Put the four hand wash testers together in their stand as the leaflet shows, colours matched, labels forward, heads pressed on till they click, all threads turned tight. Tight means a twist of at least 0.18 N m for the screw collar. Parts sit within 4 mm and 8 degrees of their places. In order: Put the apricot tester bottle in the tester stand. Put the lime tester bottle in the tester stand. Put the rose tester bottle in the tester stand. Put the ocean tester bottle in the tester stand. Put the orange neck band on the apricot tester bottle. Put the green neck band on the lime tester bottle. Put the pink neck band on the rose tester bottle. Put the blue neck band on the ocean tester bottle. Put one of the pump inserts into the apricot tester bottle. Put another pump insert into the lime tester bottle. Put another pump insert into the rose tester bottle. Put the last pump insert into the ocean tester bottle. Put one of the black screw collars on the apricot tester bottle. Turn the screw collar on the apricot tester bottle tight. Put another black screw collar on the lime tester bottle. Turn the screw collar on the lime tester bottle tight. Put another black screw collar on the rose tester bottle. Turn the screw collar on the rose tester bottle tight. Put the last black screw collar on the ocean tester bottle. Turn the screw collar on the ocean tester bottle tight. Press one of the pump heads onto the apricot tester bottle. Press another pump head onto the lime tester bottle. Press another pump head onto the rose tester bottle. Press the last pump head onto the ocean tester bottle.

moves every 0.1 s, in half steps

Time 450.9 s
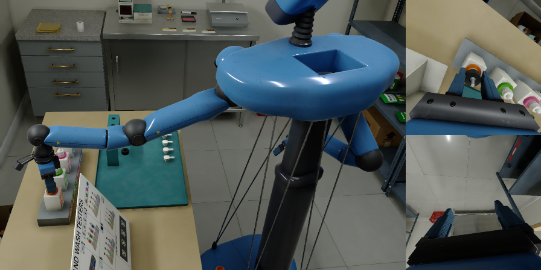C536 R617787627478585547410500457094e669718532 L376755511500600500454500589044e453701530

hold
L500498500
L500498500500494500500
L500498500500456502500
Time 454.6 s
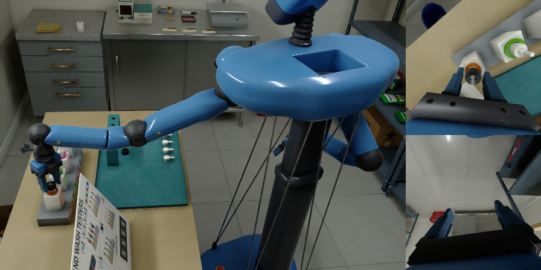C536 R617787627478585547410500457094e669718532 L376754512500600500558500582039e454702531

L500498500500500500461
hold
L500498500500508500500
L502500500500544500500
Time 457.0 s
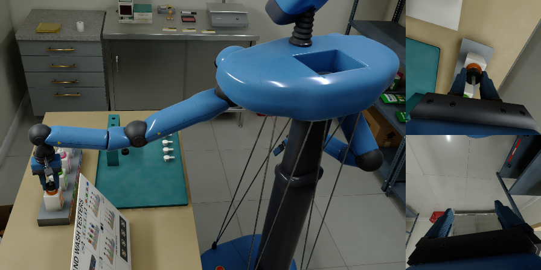C536 R617787627478585547410500457094e669718532 L376755512500600500401500483032e454703531

L500500502502604500500
L500500500502604500500
L500500500500602500500
L500500500500604500500
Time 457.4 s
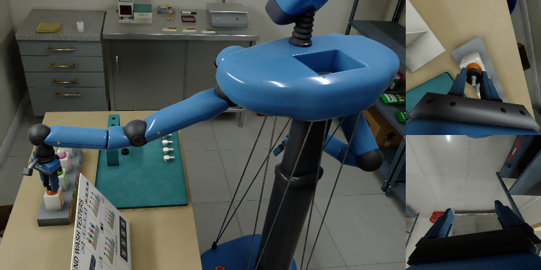C536 R617787627478585547410500457094e669718532 L376755512500600500419500558032e454702530

L500500500500598500500
L500500500500558500500
L500500500500520500500
hold
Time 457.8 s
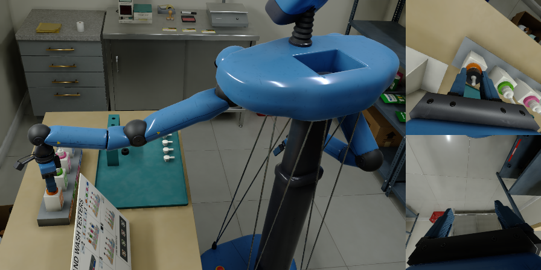C536 R617787627478585547410500457094e669718532 L376755512501600500454501589032e453702531

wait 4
L500498498
hold
hold
hold
L500498500500500500513
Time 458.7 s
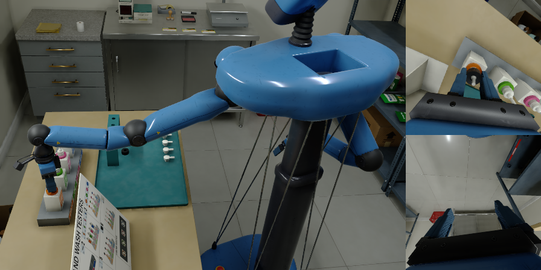C536 R617787627478585547410500457094e669718532 L376755511501600500454500589032e453702530

hold
hold
hold
hold
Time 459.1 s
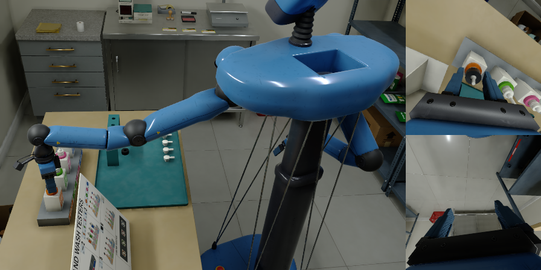C536 R617787627478585547410500457094e669718532 L376755511501600500454500589045e453702530

hold
L502500500500476500500
L502500500498434500500
L500500500498406500500
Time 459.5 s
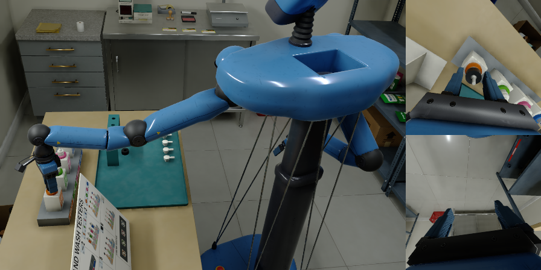C536 R617787627478585547410500457094e669718532 L376755511500600500434501575045e454702530

L500500502500398500500
L500500500500396500500
L500500500500396500500
L500498500500396500500
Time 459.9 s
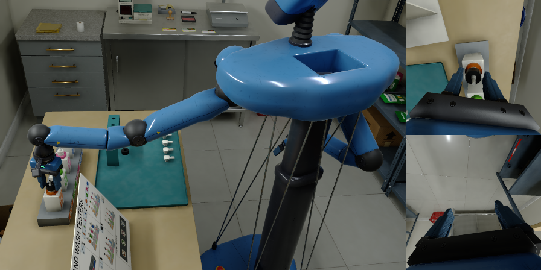C536 R617787627478585547410500457094e669718532 L376755511501600500400501506045e453702530

L500498500500398500500
L502500500500398500500
L502500500500396500500
L500500500500396498500
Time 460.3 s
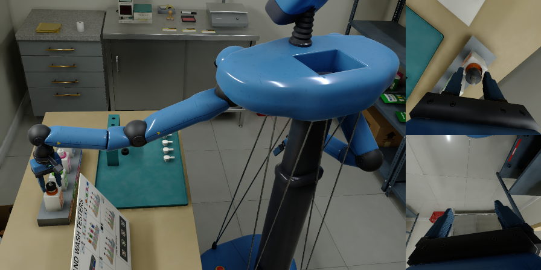C536 R617787627478585547410500457094e669718532 L376755511500600500426500433045e454702530

L500500500500396498500
L500498500498396500500
L500498500498398500500
L500500502500398500500
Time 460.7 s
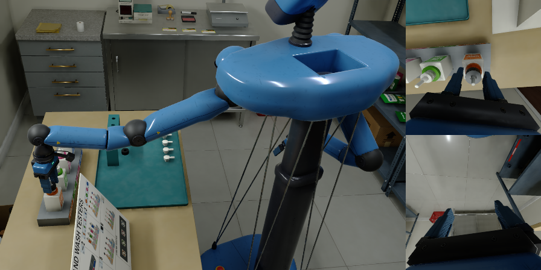C536 R617787627478585547410500457094e669718532 L376755511501600500487500401045e453702530

L500500500500396500500
L500500500500396500500
L500498500500398500500
L500498500500398500500
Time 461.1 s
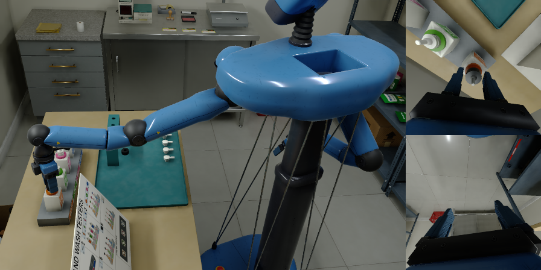C536 R617787627478585547410500457094e669718532 L376755512501600500569500428045e453702530

L500498500498396500500
L500500500498396500500
L500500500500396500500
L500500500500396500500
